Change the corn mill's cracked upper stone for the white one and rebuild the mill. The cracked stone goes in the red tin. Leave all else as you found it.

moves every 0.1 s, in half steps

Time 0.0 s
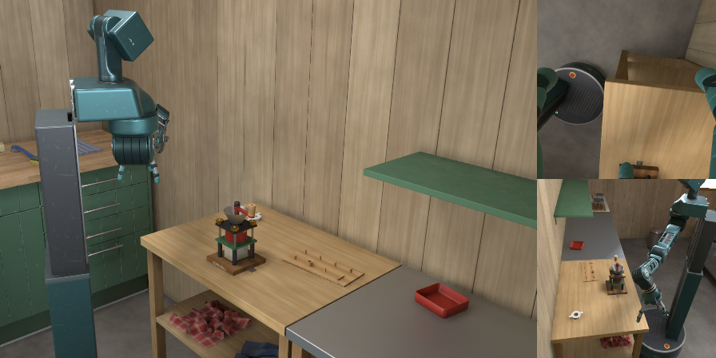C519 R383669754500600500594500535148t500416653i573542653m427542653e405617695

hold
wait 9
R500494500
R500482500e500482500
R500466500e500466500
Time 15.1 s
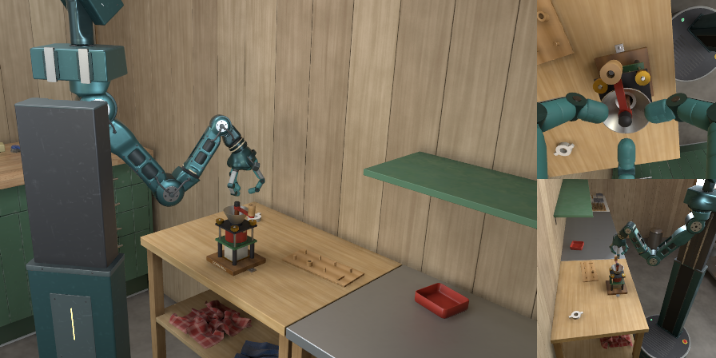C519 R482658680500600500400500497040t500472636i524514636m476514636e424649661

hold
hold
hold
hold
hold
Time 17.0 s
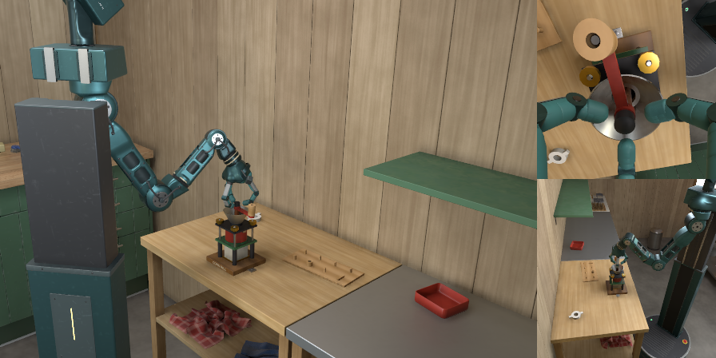C519 R477672688500600500400500501040t500472636i524514636m476514636e415654661

Rt500505500i496498500m504498500
hold
Rt500505500i496498500
Rt500503500i496498500m504498500
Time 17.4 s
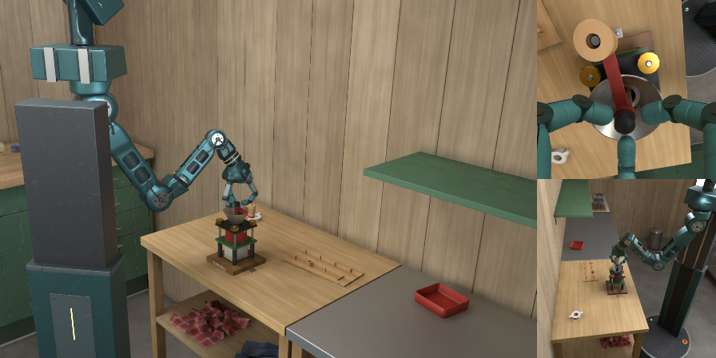C519 R477672688500600500400500501030t500477636i521512636m479512636e415654661

Rt500502500i496498500m504498500
Rt500502500i496498500
Rt500503500i496498500m504498500
Rt500503500i496498500m504498500
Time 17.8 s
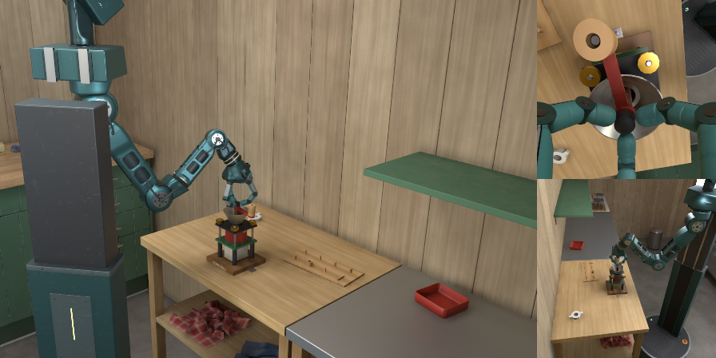C519 R477672688500600500400500501023t500479636i517510636m483510636e415654661

Rt500504500i496498500m504498500
Rt500504500i496498500m504498500
Rt500499500i499500500m504498500
Rt500502498i495497497m504498497
Rt500510493i486492489m513493490
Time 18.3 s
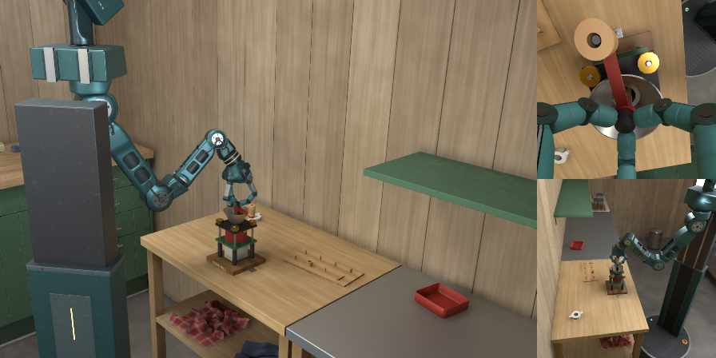C519 R477672688500600500400500501016t500482636i514508636m487507636e415654661

Rt500516488i479488481m519489482
Rt500512492i484491486m515491487
Ri484491487
R500494500
R500484500
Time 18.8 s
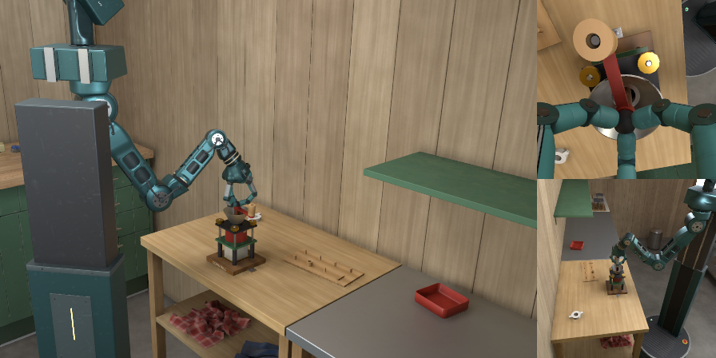C519 R477672688500600500400500501014t500483635i513507636m487507636e415654661

R500476500t500513492i483490486m516490486
R500476500
R500476500
R500476500
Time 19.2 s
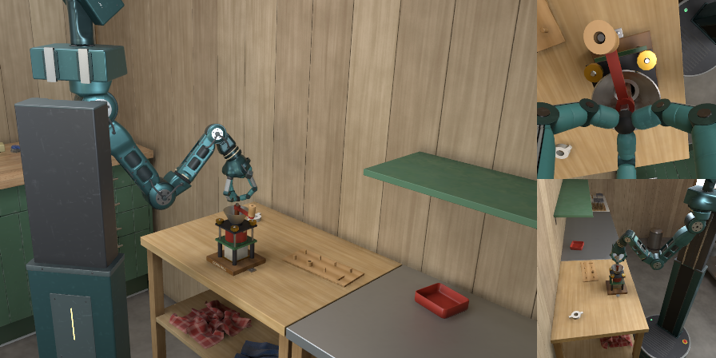C519 R477666688500600500400500501014t500483635i513507636m487507635e417652663

R499482498
hold
R500498500
hold
hold
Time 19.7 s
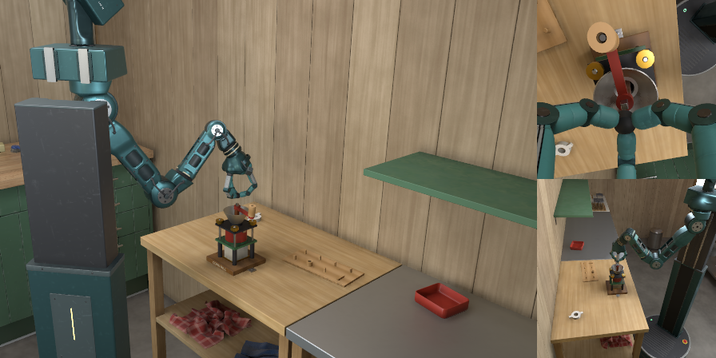C519 R477664688500600500400500501014t500483635i513507636m487507635e418651664

R491506513500502500500
R477512528
R460522545500504500500
R446530554500506500500
